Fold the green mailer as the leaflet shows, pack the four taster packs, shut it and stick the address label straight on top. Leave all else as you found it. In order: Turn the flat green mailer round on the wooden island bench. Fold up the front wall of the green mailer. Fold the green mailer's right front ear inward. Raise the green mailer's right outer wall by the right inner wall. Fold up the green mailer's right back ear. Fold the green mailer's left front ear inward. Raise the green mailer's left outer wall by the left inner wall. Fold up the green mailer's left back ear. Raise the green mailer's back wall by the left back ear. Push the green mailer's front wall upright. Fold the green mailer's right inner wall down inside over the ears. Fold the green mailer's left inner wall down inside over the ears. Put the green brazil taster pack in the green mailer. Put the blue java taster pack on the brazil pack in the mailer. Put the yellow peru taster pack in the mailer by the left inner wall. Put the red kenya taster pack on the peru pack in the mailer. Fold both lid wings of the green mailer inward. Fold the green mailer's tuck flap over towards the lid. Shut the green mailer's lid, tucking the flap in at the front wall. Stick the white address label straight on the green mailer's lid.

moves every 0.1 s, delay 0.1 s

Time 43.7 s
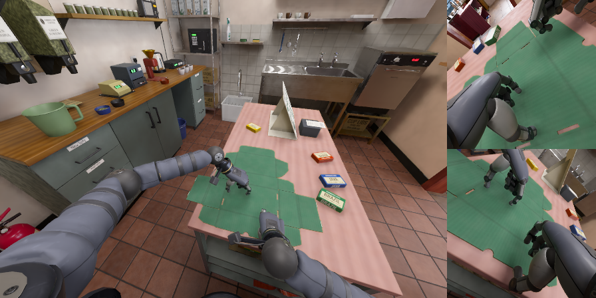C540 R533641305502599510524489597029t516516607i516578608m506543574r490541566l479539560e595624244 L516646349500600501401500517047t515496623i515412624m506456574r490460566l479461560e425591316

R501519503495500501500 Li500497501
R501522503496500501500e503500497 Lt498499500
R501520503 Lt498499499
R502512507
R503504509501500500500 Li500496500
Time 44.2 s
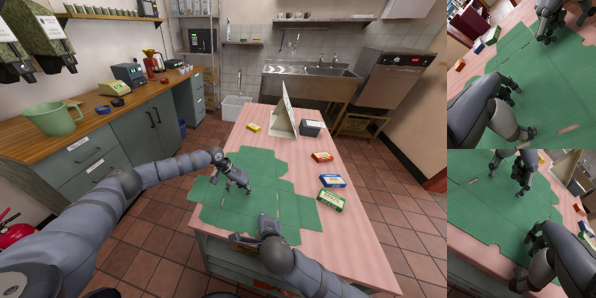C540 R533649305501600506524494597029t516516607i516578608m506543574r490541566l479539560e596625242 L516646349500600501401500517047t514496623i515412624m506456574r490460566l479461560e425591316

R502500507506500498500
R502498504511500497500
R501496500515500496500
R500494499518500496500 L499510500
R499494499519500496500t499500500
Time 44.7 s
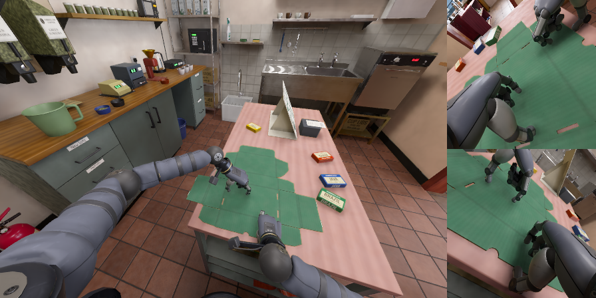C540 R534649308505598520523480595029t516516607i516577607m506543574r490541566l479539560e597625240 L516646349501600500401501517047t513495622i515412624m506456574r490460566l479461560e424591316

R500494498519500495500e504500490 Li500496500
R500493498518500495500 Lt499500501
R500493498518500496500
R500493499518500496500 Li500495500
R500491500516500496500
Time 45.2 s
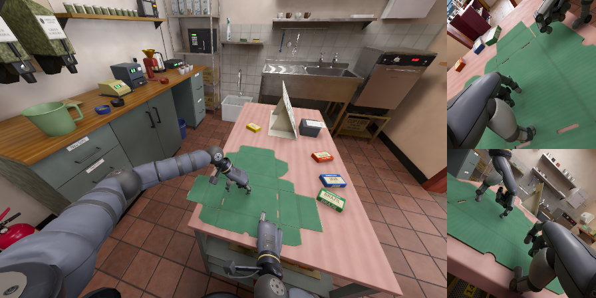C540 R533644307512585552520447582029t516516607i516577607m506543574r490541566l479539560e599625234 L516646349500600501401500517046t513495623i515412624m506456574r490460566l479461560e424591316

R501488502510500497500 Li499495500
R502486505504500499500 Lt499501500
R503485509e502497510
R503485512498500501500
R504486517492500502500 Li500494499
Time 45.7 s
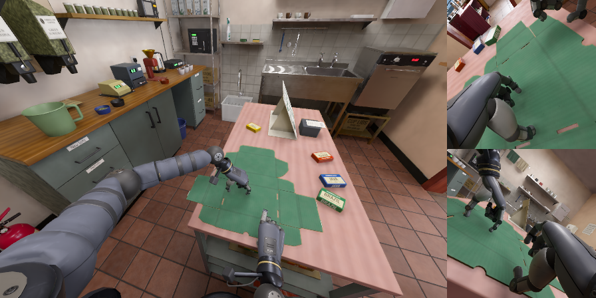C540 R534637309516574565518433572029t516516607i516577607m506543574r490541566l479539560e599625234 L516646349500600501401500517046t513495623i515412624m506456574r490460566l479461560e424591316

R506488520487501503500 Lt499502500
R506491521483500504500
R505494520482500505500
R504497519482500505500e496493525
R504499519481500505500 Li500496500
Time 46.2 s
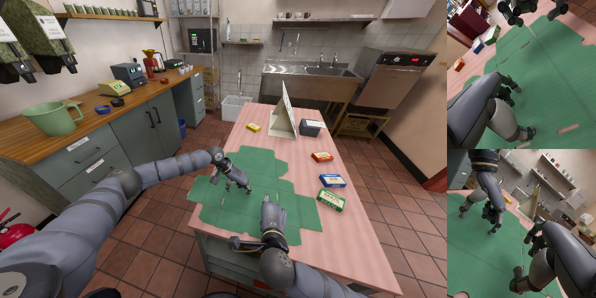C540 R536631318511588545521453586029t516516607i516577607m506543574r490541566l479539560e597623244 L516646349500600501401499517047t513495623i515410623m506456574r490460566l479461560e425591316

R506501521481500504500
R506504522482500504500 Lt499502500
R506506525486500504500 Li500496501
R506509527490500503500
R507514526495500502500 Lt499502500
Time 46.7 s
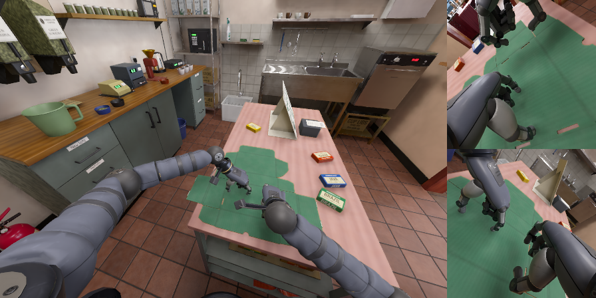C540 R539633327504599515524484596029t516516607i516577607m506543574r490541566l479539560e594620256 L516646349500600501401500517047t513495623i515410624m506456574r490460566l479461560e425591316

R507517524498500501500
R506520520
R504520516 Li500496500
R503513509
hold
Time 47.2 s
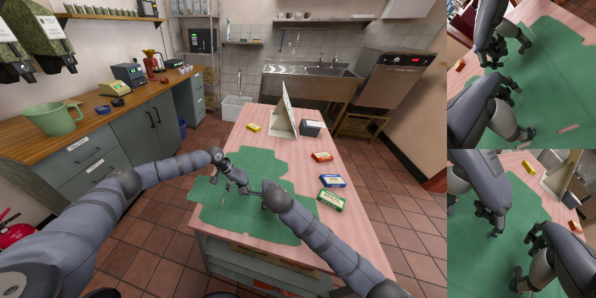C540 R541642339502599510524490597029t516516607i516577607m506543574r490541566l479539560e593619258 L516646349500600501401500517048t513496623i515410624m506456574r490460566l479461560e424591316

Li500497499
hold
R500502501
R500500500500499500500e504497501 Li500497500
R500490496500496500500
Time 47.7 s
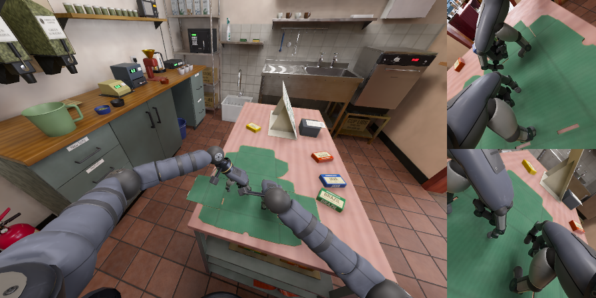C540 R541642339502599510524489597029t516516607i516577607m506543574r490541566l479539560e592619258 L516646349500600501401500517048t513496623i515410624m506456574r490460566l479461560e424591316

R502480491500492500500 Lt500501501
R504475485500488500500
R507477480500485500500 Li500497501
R511481479499483500500
R514486480499482500500
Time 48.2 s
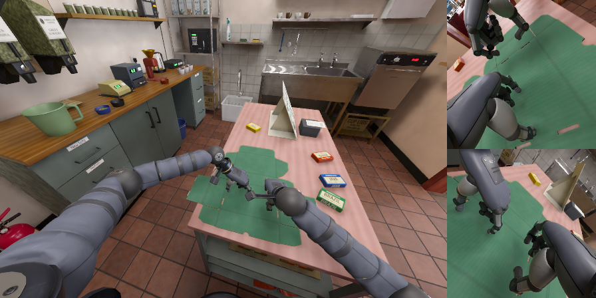C540 R543633332501599511507489599029t516516607i516577607m506543574r490541566l479539560e601615256 L516646349499600501401499517048t513496624i515410624m506456574r490460566l479461560e425591317

R517489482499482500500 Li500497500
R519493481499482501500
R522495480500483501500
R525497478500484500500
R525500479499488500500 Lt499501499
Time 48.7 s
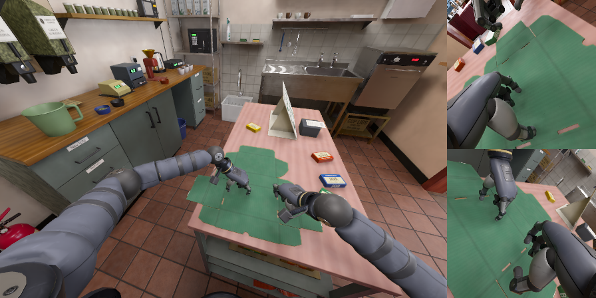C540 R552627321497599511474489596029t516516607i516577607m506543574r490541566l479539560e619605242 L516646349500600501401500517048t513496624i515411624m506456574r490460566l479461560e425591316

R523502483499493500500
R514502491
R505501498500499501500
hold
hold
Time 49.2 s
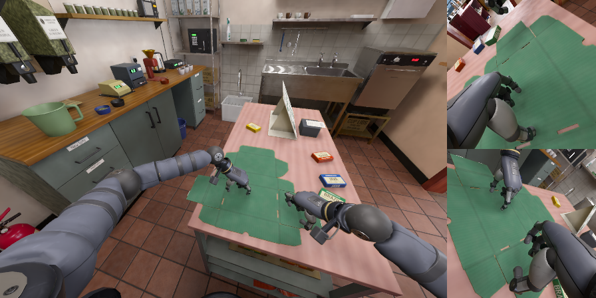C540 R561627313496599510462489592029t516516607i516577607m506543574r490541566l479539560e628595230 L516646349500600501401500517048t513496623i515410624m506456574r490460566l479461560e424591316

Li500498499
Lt499500500
R501502503
hold
R500502502 Lt500500501i500498501
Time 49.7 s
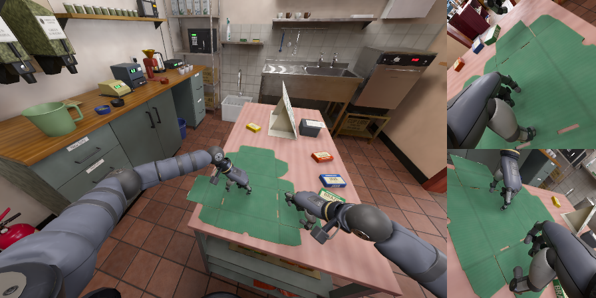C540 R561627314496599510462489592029t516516607i516577607m506543574r490541566l479539560e628595230 L516646349499600501401499517048t513496623i515410623m506456574r490460566l479461560e425591316

hold
Li500499501
hold
R496502501500503500500
R487505498499508500500
R479508496499513499500 Lt500499499
R475509495500516499500
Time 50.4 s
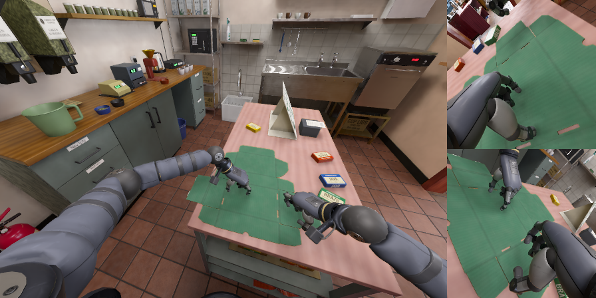C540 R559628313496599510467489594029t516516607i516577607m506543574r490541566l479539560e626598231 L516646349500600501401500517048t513496624i515411624m506456574r490460566l479461560e424591317

R474509495500517500500e473531517
R474508495500517500500 Lt500499500
R474508494500517500500
R474509493500517500500
R474511493500517500500
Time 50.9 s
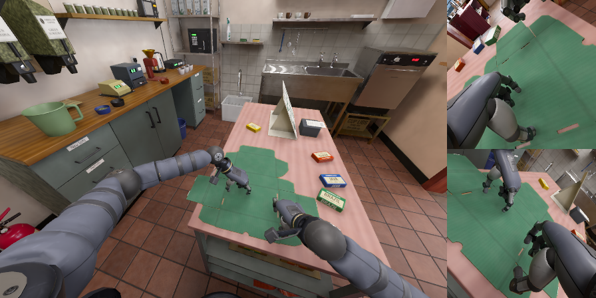C540 R545632309499599511498489599029t516516607i516577607m506543574r490541566l479539560e611615240 L516646349500600501401500517048t513496623i515410624m506456574r490460566l479461560e424591316

R474513494499517500500
R479520495497513500500
R488530497496507500500
R496535499496503500500 Li500500501
R500531501e503501490
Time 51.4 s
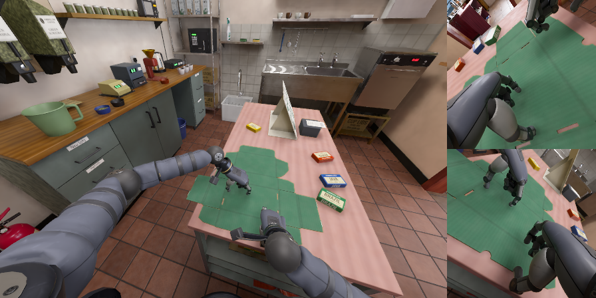C540 R534642305502600507523492597029t516516607i516577607m506543574r490541566l479539560e593626242 L516646349500600501401500517048t513495623i515410624m506456574r490460566l479461560e425591316

R502521503
R502509506 Lt500499501i500500499
R503503507
R503503509t501500500
R503503508
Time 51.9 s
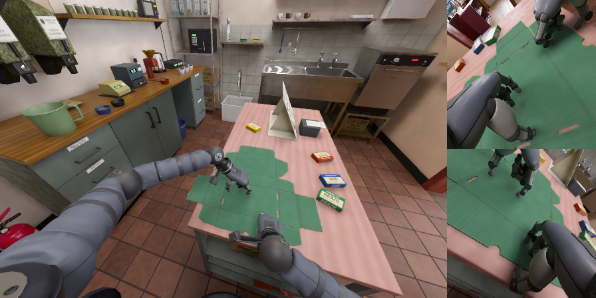C540 R533650307501600506524494597029t515516607i516577607m506543574r490541566l479539560e593627240 L516646349500600501401499517048t513496624i515410624m506456574r490460566l479461560e425591317

Li500500501
hold
hold
R501501504505500499500t501501500 Li501500501
R501500504510500498500
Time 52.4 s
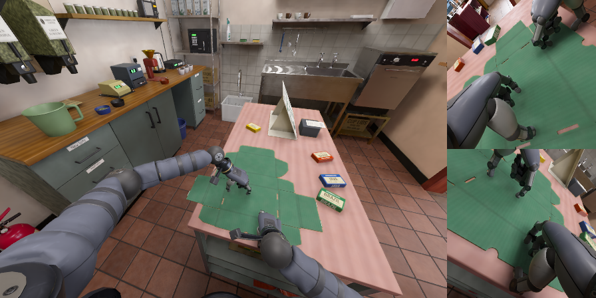C540 R534650308501600505524494597029t515516607i516577607m506543574r490541566l479539560e593627241 L516646349499600501401499517048t513496624i514411624m506456574r490460566l479461560e425591317

R501498503514500496500 Lt500499500
R501497502517500495500
R501496501518500495500t502502499
R501495501518500496500
R500495501518500496500e505499490
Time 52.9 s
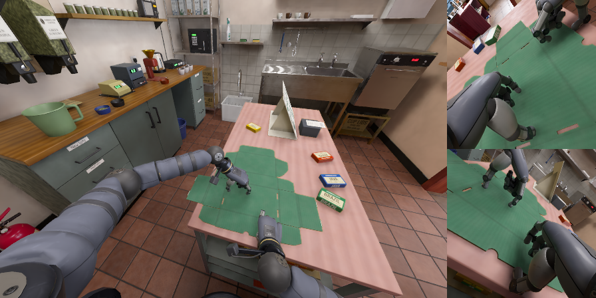C540 R534648308508595530523469592030t516515607i516577607m506543574r490541566l479539560e595627234 L516646349500600501401500517048t513496624i515411624m506456574r490460566l479461560e425591317

R500494501518500496500t501503499e504499492
R500494501518500495500e503499491
R500492501518500495500e502500492 Lt501498500i502500500
R501490503514500497500
R501488505510500498500
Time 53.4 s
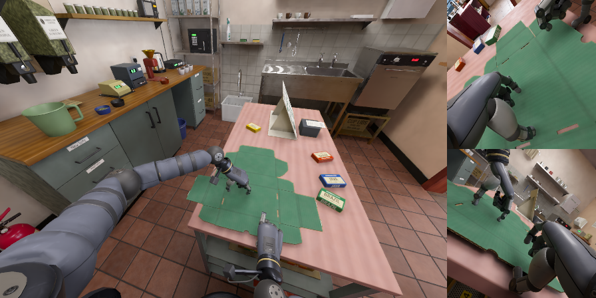C540 R534643308514580558519440578029t516516607i516577607m506543574r490541566l479539560e597627229 L516646349500600501401500516048t513496624i514411624m506456574r490460566l479461560e425591317

R501486508 Lt500498499i502501500
R501486509t501503498
R501490508
Lt500498500
R501498503 Li502503501
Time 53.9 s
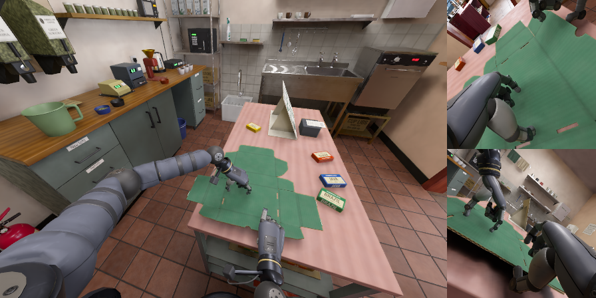C540 R534638309516575565517434573028t516517607i516577607m506543574r490541566l479539560e597627229 L516646349500600501401500516048t513495623i515409623m506456574r490460566l479461560e424591316

hold
R501497504t500501499 Lt500498500
R503492510498500501500t500500499 Li502503501
R506488516495499502500 Lt500497500i502504501
R506487521490499503500
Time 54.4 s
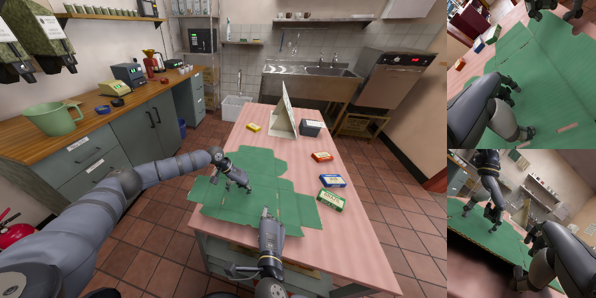C540 R535636311515576563518435574028t516517606i516577607m506543574r490541566l479539560e598626230 L516646349500600501401500516047t513495623i515409624m506456574r490460566l479461560e424591317

R506489523485500503500e498496526 Lt501498500
R505491522483500504500t501500500e496495529
R505495522483500504500t501499500 Li503504501
R505499521483500504500
R505501522482500504500 Li503505501
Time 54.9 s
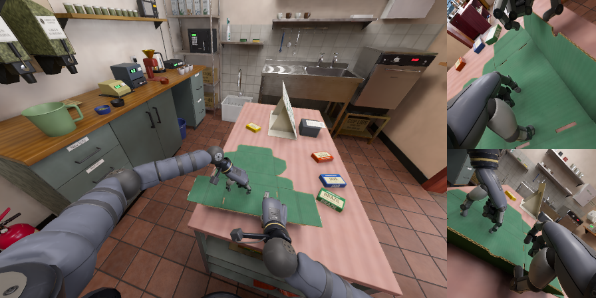C540 R537632320509591540520459589028t516517606i516577607m506543574r490541566l479539560e597624242 L516646349500600501401500516046t512494623i514410624m506456574r490460566l479461560e425591317

R506504523482500504500 Lt502498501
R506506525483500504500t501499500
R507508526487501503500
R507510527492500502500
R507514526496500501500e500494510 Lt502497500
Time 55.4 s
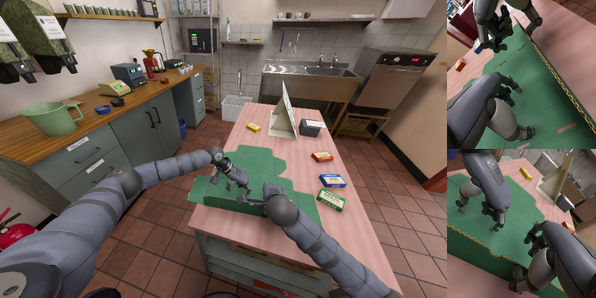C540 R539634330503599512523487597029t517516607i516577607m506543574r490541566l479539560e592622255 L516646349500600501401500516045t512494624i516412624m506456574r490460566l479461560e425591316

R507517524
R506519520 Li501503501
R504520516
R503514510 Li500502500
hold
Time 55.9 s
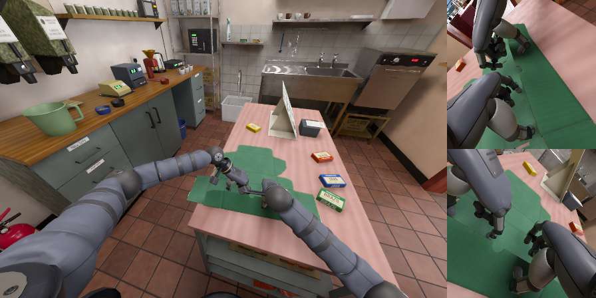C540 R542641340502599510523490597029t516516607i516577607m506543574r490541566l479539560e592620259 L516646349500600501401500516044t512493623i515411625m506456574r490460566l479461560e425591317

Rt500501500
hold
hold
R503507504 Li501502501
R503498500501496500500t500501499
R504487494501492500500
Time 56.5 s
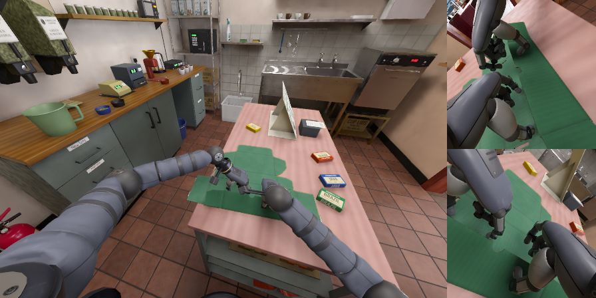C540 R542641340502600510522490597030t516516607i516577607m506543574r490541566l479539560e591620259 L516646349500600501401500517045t512493623i515411624m506456574r490460566l479461560e425591317

R506479487501488500500t499502499
R509476480500485500500 Lt501497500
R512480479500482500500 Li500501500
R515484481500481500500t499500500
R518489481500481500500
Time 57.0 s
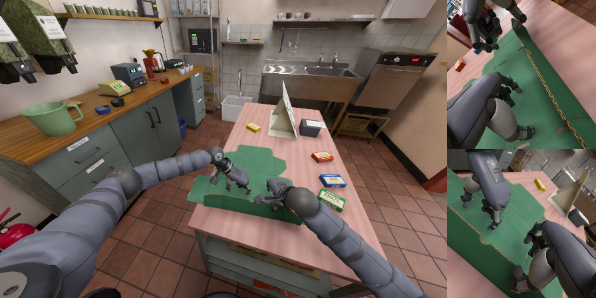C540 R546631330499599511496489599028t516518606i516577607m506543574r490541566l479539560e602616253 L516646349500600501401500517045t512493623i515411624m506456574r490460566l479461560e425591316

R519491480500482500500t500499500
R522494478500483500500
R524497478499484500500 Lt502497501i500501501
R525500480499488500500t500499500
R523501483500493501500 Lt502496501i500500501
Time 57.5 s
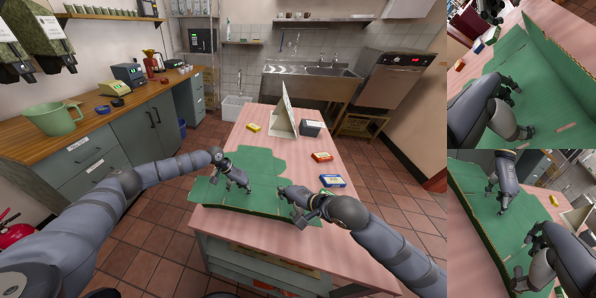C540 R557627319497599510466489593028t516517607i516577607m506543574r490541566l479539560e620604238 L516646349500600501401500517045t512493623i515412624m506456574r490460566l479461560e425591316

R514502490500496501500
hold
R501501502499500500500 Lt502497500
Li500499500
R499501502500502500500
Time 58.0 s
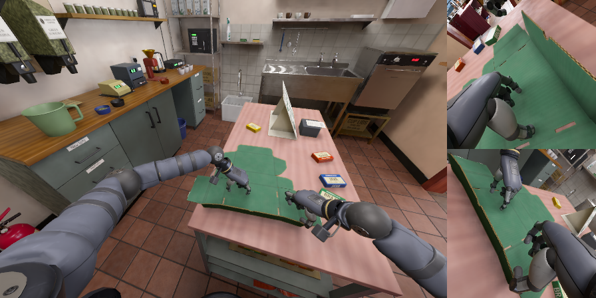C540 R562627315496599510461489591029t516517607i516577607m506543574r490541566l479539560e627597230 L516646349500600501401500517044t512493624i515411625m506456574r490460566l479461560e425591316

R491502503500507500500e493509510 L498513499t501498500
R482503505499512500500 L498514499i500499500
R476502506499516500500 L498515500i500499499
R474502507500518500500
R474502507500519499500
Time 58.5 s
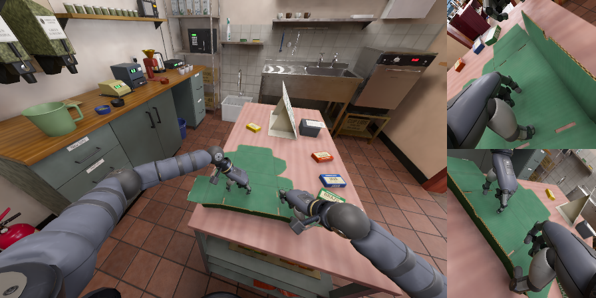C540 R554627316497599510480490597029t516517607i516577607m506543574r490541566l479539560e621605237 L516646349500600501401500517045t512494623i515411624m506456574r490460566l479461560e425591317

R475502506500519499500
R474502506500518500500 Li500499501
R475504505500517500500
R480513504500514500500
R486522505500510500500 Lt501497500i499498501
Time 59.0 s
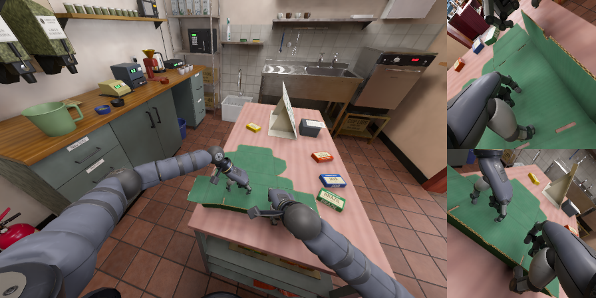C540 R540629318501599511513489599029t516517607i516577607m506543574r490541566l479539560e601619250 L516646349500600501401500517045t513493623i515411624m506456574r490460566l479461560e425591317

R494523509499506500500
R501518515
R505509523
R507501529
R508500532e501492515
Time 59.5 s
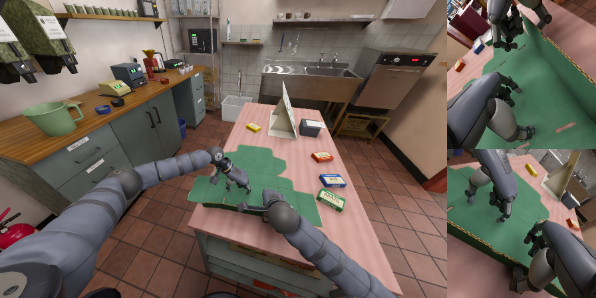C540 R539637326502599510520490597029t516516607i516577607m506543574r490541566l479539560e594622252 L516646349500600501401500517045t512493623i515411624m506456574r490460566l479461560e425591317

R508504532 Lt502496500
R507511530
R506516528t500501500 Li500498500
R506521524 Lt502496501
R505522518
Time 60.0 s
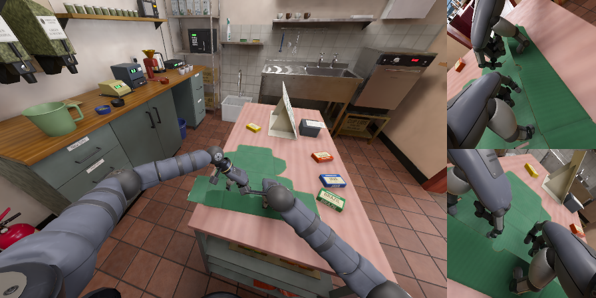C540 R542640340502599510520490597030t515515607i516577607m506543574r490541566l479539560e593620258 L516646349500600501401500517044t512492623i514410624m506456574r490460566l479461560e425591317

R503519511 L499514498
R503519507t502501500 Li502500501
Rt503501500 Li503501501
hold
Rt504501500 Li504502501
R503517506501500499500
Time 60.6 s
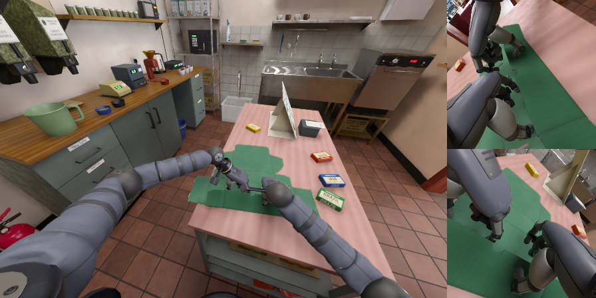C539 R542642344501600510520490598029t514516607i516577607m506543574r490541566l479539560e592619261 L516646350500600502401499516044t511491623i513409624m506456574r490460566l479461560e425591318

R503509503501498499500t505502500 Lt503499500
R503498499501496500500 Li503502500
R503487493501493500500 Li502503500
R503478486501490500500e520490494 Lt501499500
R507478481501487500500
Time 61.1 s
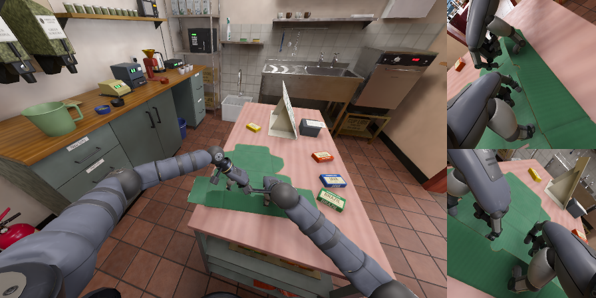C540 R543637339501599510512490599029t519517607i516577607m506543574r490541566l479539560e595618258 L516646349500600501401500517044t513492623i517410624m506456574r490460566l479461560e425591316

R511482480500485500500
R513486481499484500500 Lt501499501
R515489483499483500500t499500499 Li500504501
R517492483500483500500t498499500
R519494482500483500500t498499500
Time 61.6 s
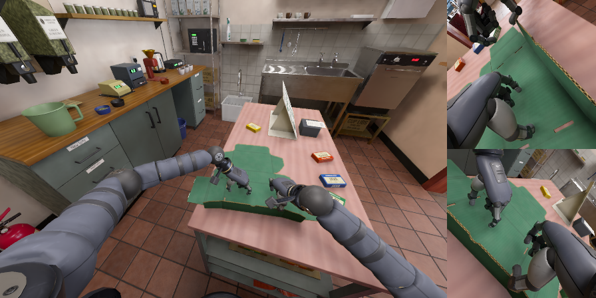C540 R549628329499599511483489598028t518518606i516577607m506543574r490541566l479539560e609611251 L516646349500600501401500517044t513492623i516410624m506456574r490460566l479461560e425591317

R521496481499484501500t498499500 Li500504501
R524499481499486501500
R524501482500490500500 Lt501499501i499503501
R521502486500494500500
R512502493 Lt501499500
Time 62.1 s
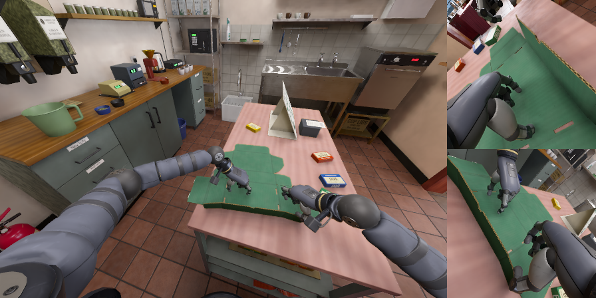C540 R561627319496599510460489591029t516517607i516577607m506543574r490541566l479539560e625599235 L516646349500600501401500517044t512492624i515411625m506456574r490460566l479461560e425591317

R505502499499499500500 Li500503500
Lt501500500
hold
hold
Li500503500
R499502503
